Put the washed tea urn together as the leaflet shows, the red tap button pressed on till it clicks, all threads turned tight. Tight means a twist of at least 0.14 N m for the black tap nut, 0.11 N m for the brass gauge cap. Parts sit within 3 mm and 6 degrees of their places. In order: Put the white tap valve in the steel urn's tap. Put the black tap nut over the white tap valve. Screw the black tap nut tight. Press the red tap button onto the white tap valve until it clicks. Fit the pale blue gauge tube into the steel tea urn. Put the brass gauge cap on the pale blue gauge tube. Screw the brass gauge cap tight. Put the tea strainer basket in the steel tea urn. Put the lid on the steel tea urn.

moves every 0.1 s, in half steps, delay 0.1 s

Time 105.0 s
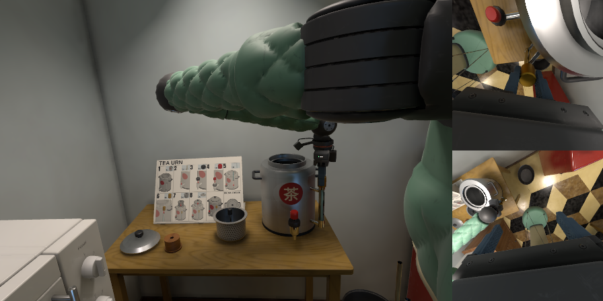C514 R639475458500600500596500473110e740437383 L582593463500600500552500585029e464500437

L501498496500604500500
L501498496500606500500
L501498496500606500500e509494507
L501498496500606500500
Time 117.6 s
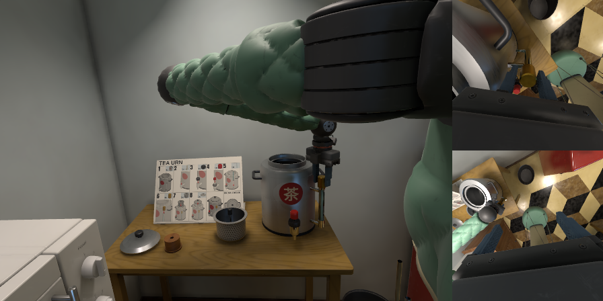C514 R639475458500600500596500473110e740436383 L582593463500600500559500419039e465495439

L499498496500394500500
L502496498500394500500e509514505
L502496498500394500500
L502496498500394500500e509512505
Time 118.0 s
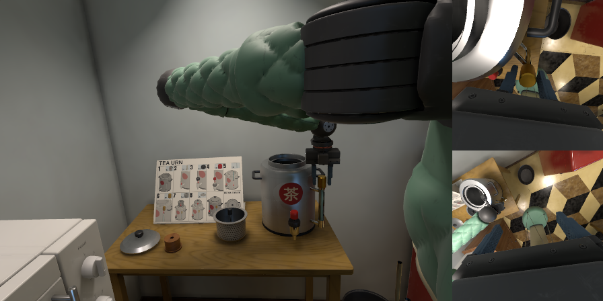C514 R639475458500600500596500473110e740437382 L582593463500600500599500483039e465498438

L500498498500392500500
L502498498500394500500
L501498496500396500500e507518503
L501496496502396500500
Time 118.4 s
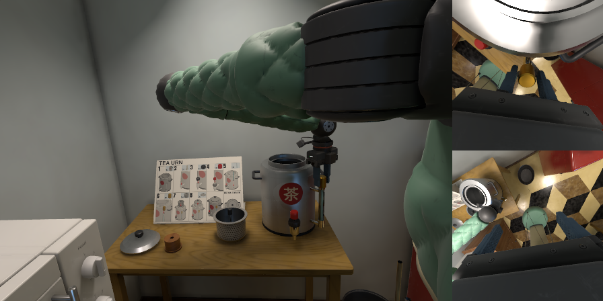C514 R639475458500600500596500473110e740437383 L582593463500600500582500558039e464501437

L502496498502398500500e509510505
L502498498500416500500
L502496498500438500500
L502496498500468500500
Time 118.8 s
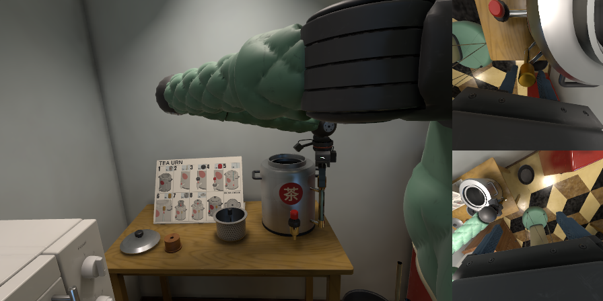C514 R639475458500600500596500473110e740437382 L582593463500600500528500596039e463502437

L500496498500488500500
hold
hold
L501498496500502502460
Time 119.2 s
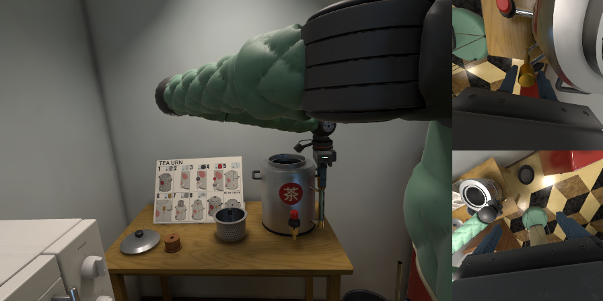C514 R639475458500600500596500473110e740437382 L581593463500600500519500598039e463503437

hold
L504496497500500500500
hold
L502496500502504500500
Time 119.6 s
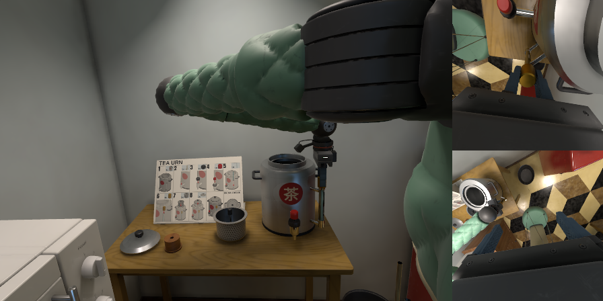C514 R639475458500600500596500473110e740437382 L581593463500600500519500598028e463503437

L502496500502526500500
L502496500500552500500e513496508
L502496500500580500500
L502496500500596500500e511490508
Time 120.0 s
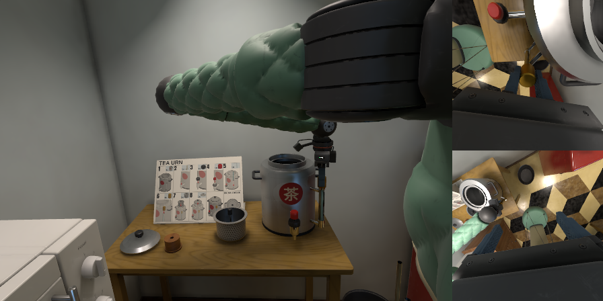C514 R639475458500600500596500473110e740437383 L581593463500600500544500590028e463502437

L502496500500606500500
L502496498500606500500e511490508
L502496498500604500500
L502496498500606500500e511490508
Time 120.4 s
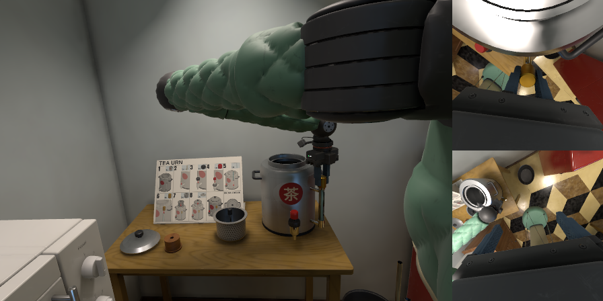C514 R639475458500600500596500473110e740437383 L582594463500600500594500534028e464500438

L502496498500606500500
L502496498500606500500e511490508
L502496498500604500500
L502496498500604500500
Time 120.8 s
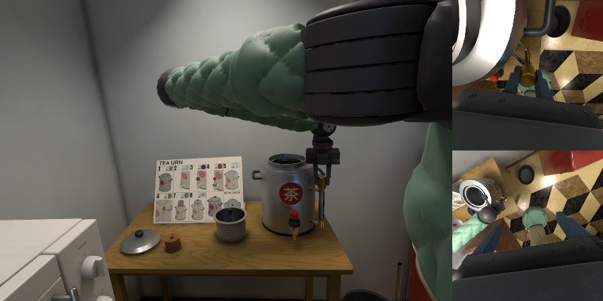C514 R639475458500600500596500473110e740437382 L582594463500600500591500459028e465497438

L502496498500604500500e511494508
L500496498500604500500
L500496500500608500500e513488508
L500496500500606500500
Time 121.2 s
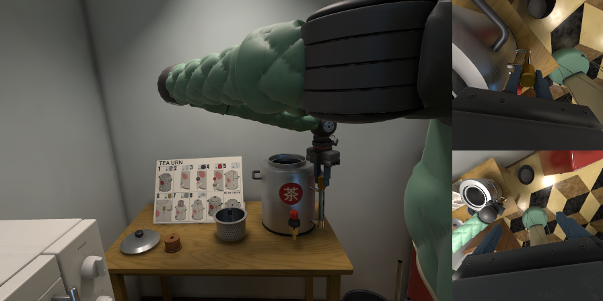C514 R639475458500600500596500473110e740436383 L582594463500600500536500407028e465495439

L500496500500604500500
L500496500500606500500e513492508
L500496500500606500500
L500496500500606500500e518492509
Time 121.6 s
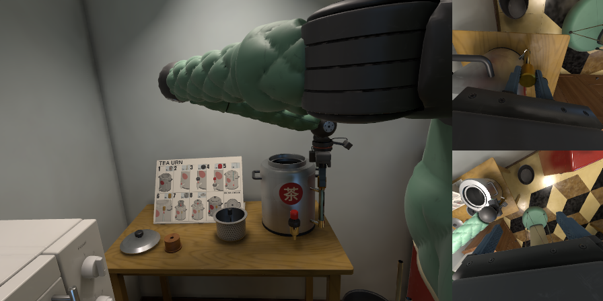C514 R639475458500600500596500473110e740436383 L582594463500600500460500408028e466493439

L500496500500604500500
L500496500500606500500e513492508
L500496500500604500500
L500496500502600500500e515494508
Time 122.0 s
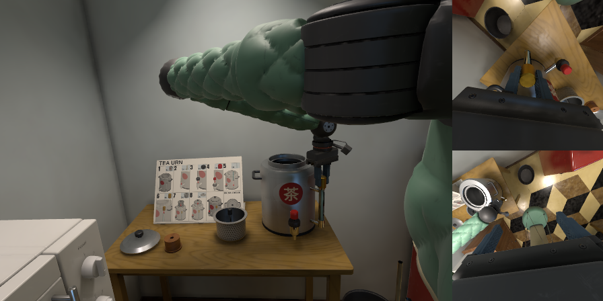C514 R639475458500600500596500473110e740437383 L582594463500600500407500462028e467491439

L500496500502582500500
L502496500500560500500
L502496500500534500500
hold
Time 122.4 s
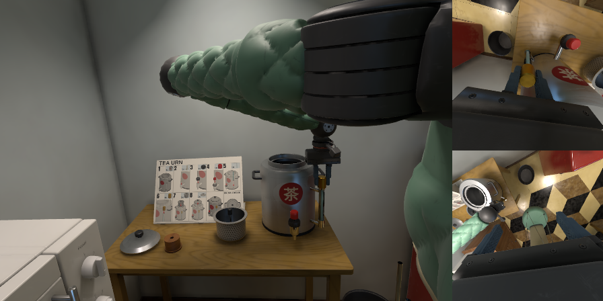C514 R639475458500600500596500473110e740437383 L582594463500600500401500515028e468489440

hold
hold
L502496498500500500500
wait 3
L502496498500500500500
hold
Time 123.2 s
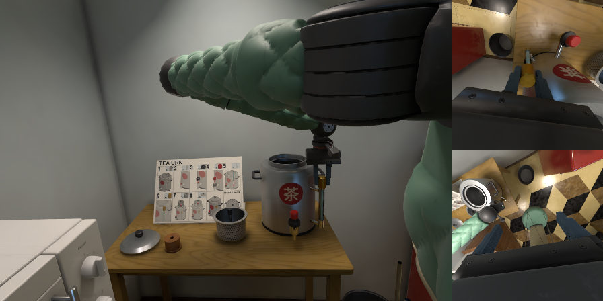C514 R639475458500600500596500473110e740437383 L582594463500600500402500518028e468489440

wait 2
L502496500500498500511
L502496500502492500500
L502496500502472500500
L500496498500448500500
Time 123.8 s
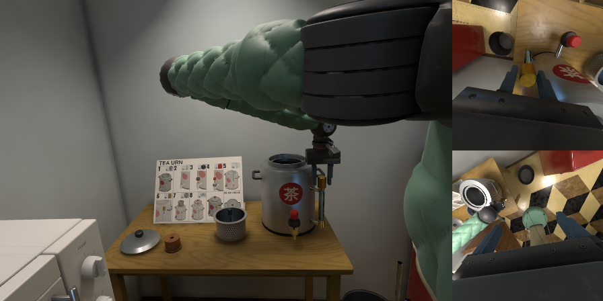C514 R639475458500600500596500473110e740437382 L582594463500600500401500514039e468489440

L500498498500422500500e507508505
L502498498500406500500
L501498496500396500500
L501498496500394500500e509518505
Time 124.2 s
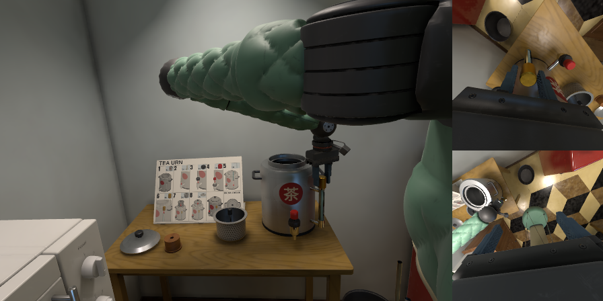C514 R639475458500600500596500473110e740437382 L582594464500600500411500455039e467491439

L502496498500396500500
L502496498500396500500e507510505
L501496496500396500500
L501498496500394500500
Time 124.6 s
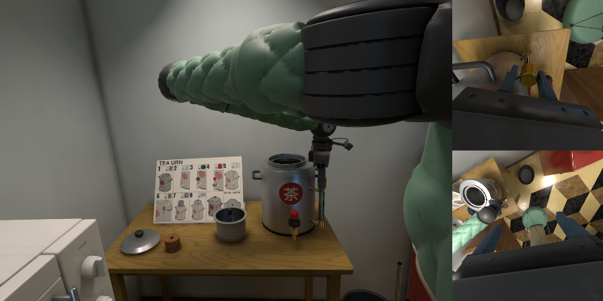C514 R639475458500600500596500473110e740437382 L582594463500600500467500405039e466493439

L502500498500396500500e509518505
L502496500500394500500
L502496498500396500500e507512505
L499496496500396500500
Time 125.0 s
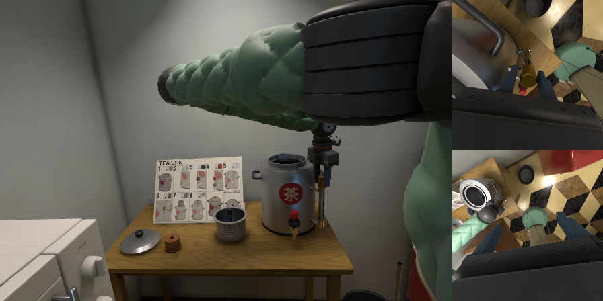C514 R639475458500600500596500473110e740437382 L582594464500600500542500409039e465496439

L501496496500394500500e509514505
L502498498500394500500
L502498498500394500500e505514503
L500496498500394500500
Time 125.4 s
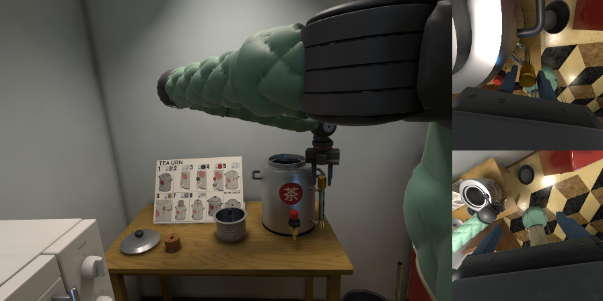C514 R639475458500600500596500473110e740437382 L582594463500600500594500465039e465498438

L502496498500394500500e505512503
L501500496500396500500
L502496498500394500500
L502496498500392500500e505512503
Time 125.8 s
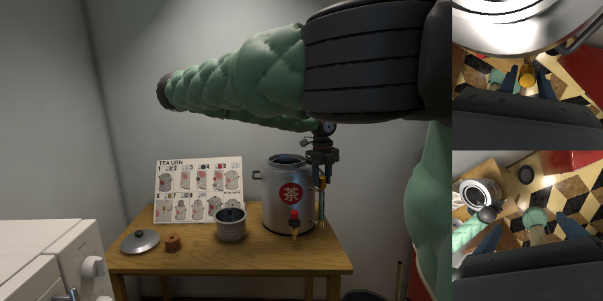C514 R639475458500600500596500473110e740437382 L582594463500600500592500540039e464500438

L501498496500394500500
L501496496500398500500
L500496498500416500500
L502496498500440502500e507510505
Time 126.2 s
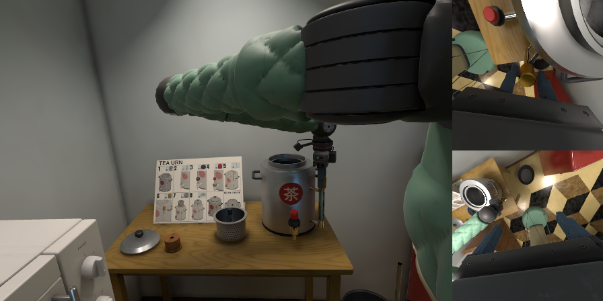C514 R639475458500600500596500473110e740437382 L582594463500600500539500592039e463503437

L502498498500468502500
L504498497502488500500
hold
hold
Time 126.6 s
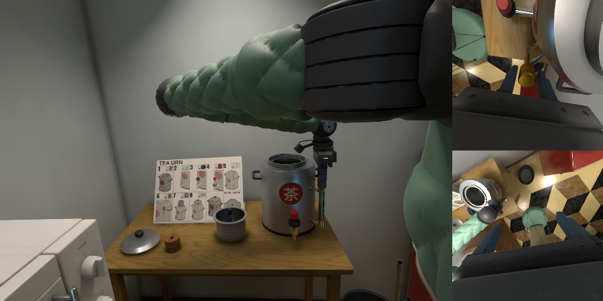C514 R639475458500600500596500473110e740437382 L582594463500600500519500598039e463504437

L500496498500502500461
hold
hold
hold
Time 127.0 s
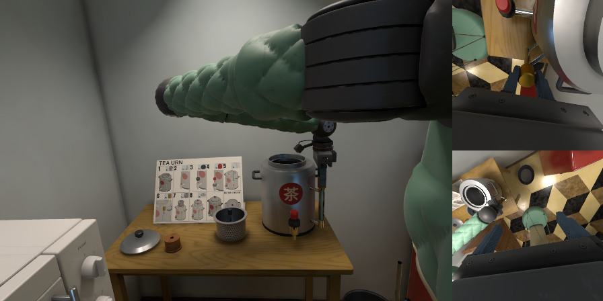C514 R639475458500600500596500473110e740437382 L582594463500600500520500598029e463504437

hold
hold
L502496500500504500500
L502496500500528500500e511494508
L502496500500558502500
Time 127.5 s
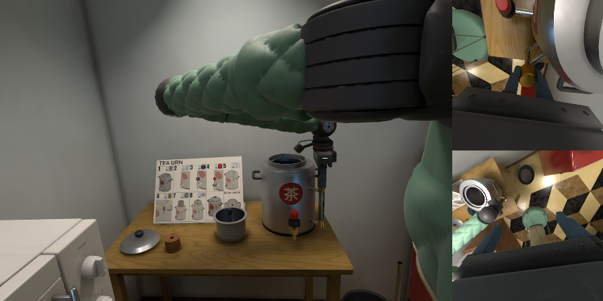C514 R639475458500600500596500473110e740437383 L582594463500600500523500597028e463504437

L502498500500586502500
L502498500500604500500e511490508
L502496500500614500500
L502496500500614500500
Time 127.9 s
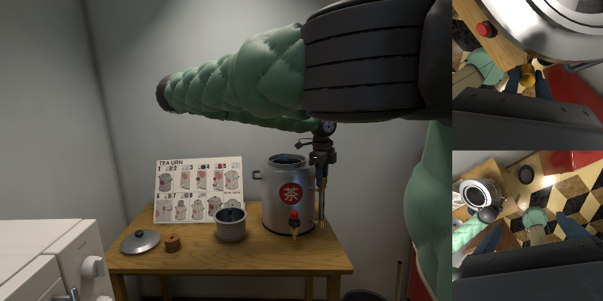C514 R639475458500600500596500473110e740437383 L582594463500600500577500564028e464501437

L502496500500614500500e511492508
L502496498500614500500
L502496500500614500500e511490508
L502496500500612500500
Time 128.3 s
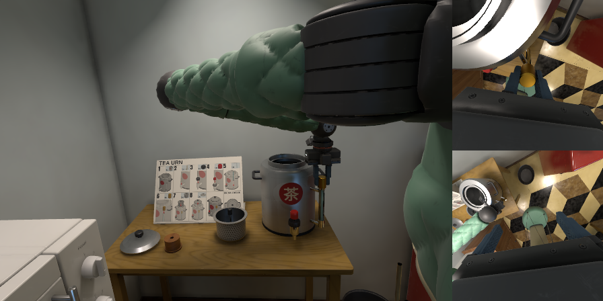C514 R639475458500600500596500473110e740437382 L582594463500600500599500486028e464499438

L502496500500614500500e514486510
L502496500500614500500
L502496500500614500500
L502496500500614500500e509494509
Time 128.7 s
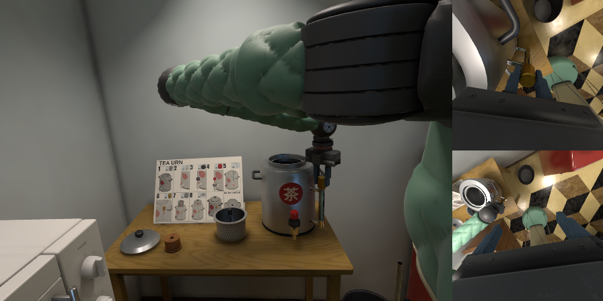C514 R639475458500600500596500473110e740437382 L582594463500600500556500417028e465496439

L502496500500614500500e513488508
L502496500500612500500
L502496500500614500500e513492508
L500496500500612500500
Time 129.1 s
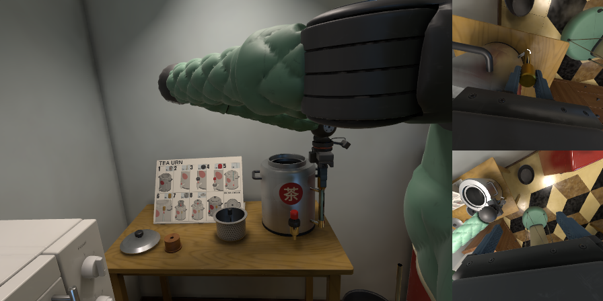C514 R639475458500600500596500473110e740437383 L582594463500600500477500403028e466494439

L502496500500612500500e511488508
L500496500500612500500
L502496500500596500500
L502496500500580500500e513492508
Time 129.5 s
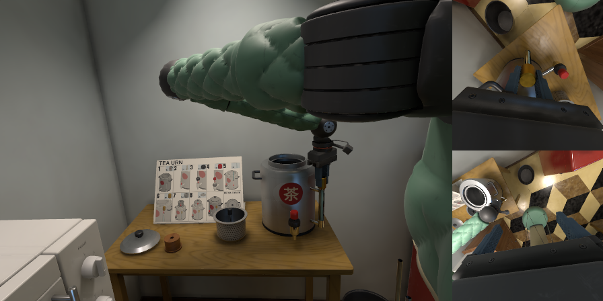C514 R639475458500600500596500473110e740436383 L582594463500600500414500450028e467492439

L502496500500564500500
L502496500500550500500
L502496500500546500500
L502496500500544500500
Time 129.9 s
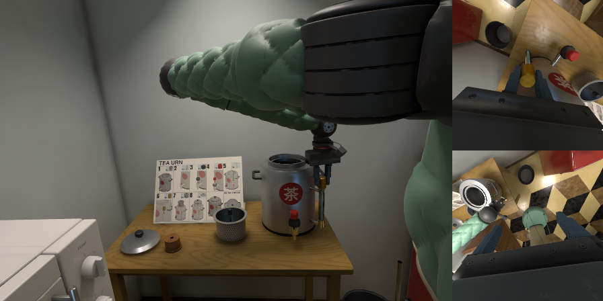C514 R639475458500600500596500473110e740437383 L582594463500600500400500491028e467490440

L502496500500538500500
L502496500500530500500
L502496500500518500500
hold
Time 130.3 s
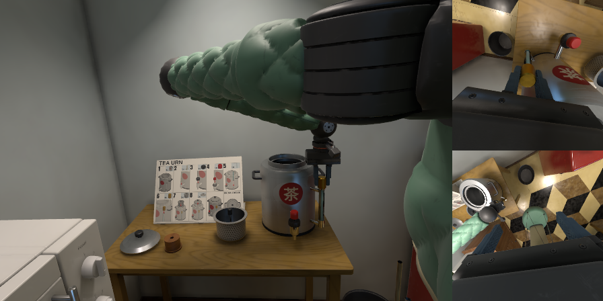C514 R639475458500600500596500473110e740437383 L582594463500600500401500516028e467490440

hold
L502496498500500500500
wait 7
L502496498500500500516
hold
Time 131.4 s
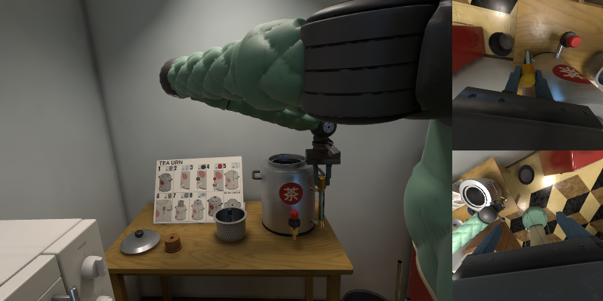C514 R639475458500600500596500473110e740437382 L582594463500600500401500517028e467490440

hold
hold
hold
hold
L500482498
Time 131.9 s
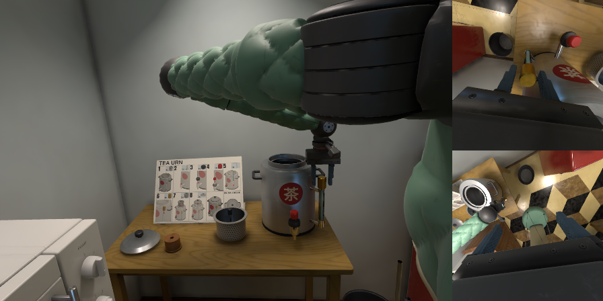C514 R639475458500600500596500473110e740436382 L582594463500600500401500517044e467490440

L500462500
L500440498
L493430495
L470432487500492500500e472476478
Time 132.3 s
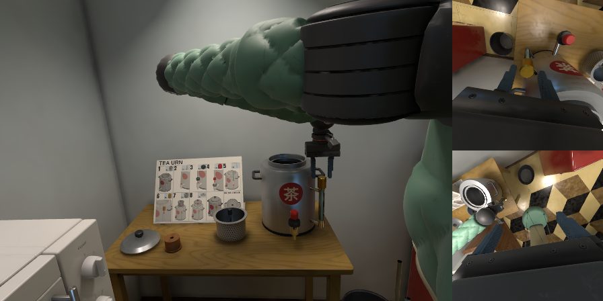C514 R639475458500600500596500473110e740436383 L581585463500600500401500517044e466487438

L442442481500484500500e447480460
L413460477500476500500e424494441
L397480478500472502500e421510433
L390496485500470502500e416514426
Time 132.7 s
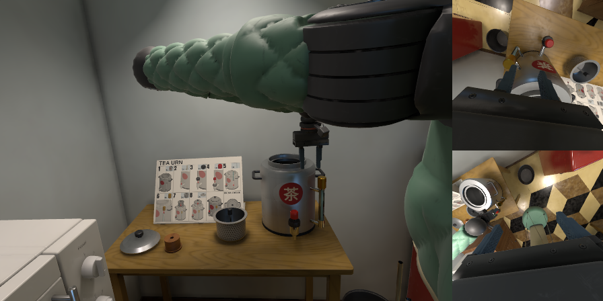C514 R639475458500600500596500473110e740437383 L567575460500600500400500504044e453483428

L389510491500468500500e425522425
L394518498500470500500
L391524505500468502500
L395530512500470502500
